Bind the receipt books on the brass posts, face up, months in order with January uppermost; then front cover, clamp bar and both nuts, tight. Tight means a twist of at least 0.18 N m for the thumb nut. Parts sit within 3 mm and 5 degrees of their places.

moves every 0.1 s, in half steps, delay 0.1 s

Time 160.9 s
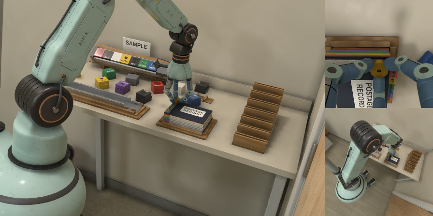C530 R524657544500600500586500550019t500483646i516508646m484510646e470544499

R499500503500612500500i481491489m516487489
R499500503502612499500
R501500502502614499500
R501500502500612500500
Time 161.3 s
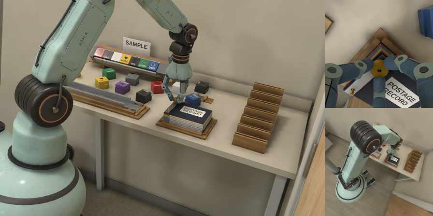C530 R524657545500600500595500469019t500483646i517507646m485509645e470544499

R501500502500596500500t500511495i482494491m512488493
R501500502500566500500t500513494i479494490m513487492
R501500502500544500500t500514493i477494488m513487491
R500500500500534500500i477496488m513485490
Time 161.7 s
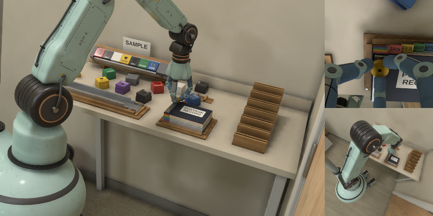C530 R524657545500600500560500420019t500483646i517505645m486510646e470544500

R499500498500532500500i478497489m514483489
R499500498500534500500
R499500498500534500500i477500490m512481490
R498500501500534500500i476502490m511480490
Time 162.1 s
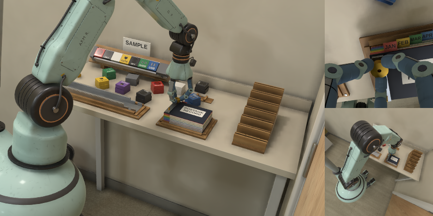C530 R525657545500600500538500408018t500484645i517502645m487512645e470544500

R497500499500534500500
R499500498500534500500i476503489m511479489
R499500498500526500500t501513494i475504489m510478489
R497500499500514500500
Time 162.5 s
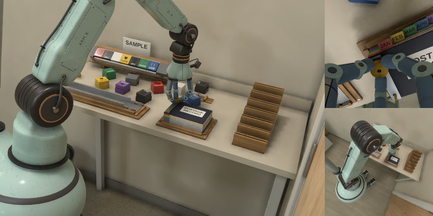C530 R525657545500600500515500401018t500484645i517503645m486511645e470544500

Ri475506489m510477488
hold
hold
R497500499500512500500
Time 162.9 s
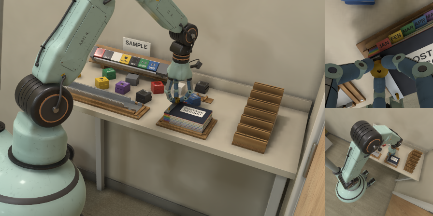C530 R525657545500600500512500401018t500484645i516504645m485510645e470544500

R497500499500524500500
R497500499500528500500
R497500499500528500500t501513494m515482489
R497500499500530500500
